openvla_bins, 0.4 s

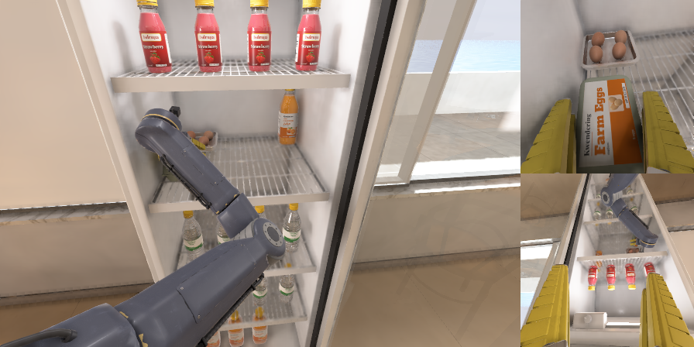R 19 -241 159, 0 35 94, -99 -11 4, 110. L -255 -66 784, -9 13 99, 99 -6 10, 102. Camera 394, 0 -87 -50

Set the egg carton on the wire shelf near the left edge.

128 128 128 128 128 128 255 141 133 87 133 123 126 238
